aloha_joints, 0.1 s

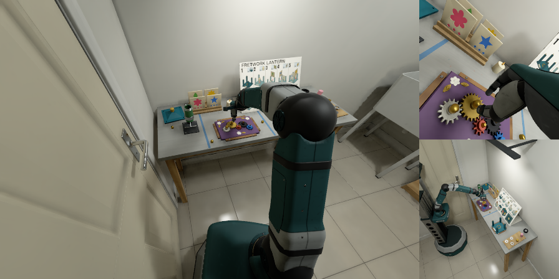R joints -11 28 94 21 0, 670 138 73, 0 0 -100, 98 20 0, 14, tips 15 27 124, 15 68 125, 7 44 74. Torso joints 473. Base. Head 8 49. Camera 16 183 622, 65 9 -75, 13 -99 0
[-0.198, 0.489, 1.646, 0.359, -0.002, 0.15, 0.015, 0.027, 0.124, 0.015, 0.068, 0.125, 0.007, 0.044, 0.074, 0.473, 0.000, 0.000, 0.000, 0.133, 0.855]

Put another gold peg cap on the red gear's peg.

[-0.198, 0.488, 1.642, 0.364, -0.002, 0.12, 0.015, 0.027, 0.124, 0.015, 0.065, 0.126, 0.006, 0.044, 0.073, 0.473, 0.000, 0.000, 0.000, 0.133, 0.855]
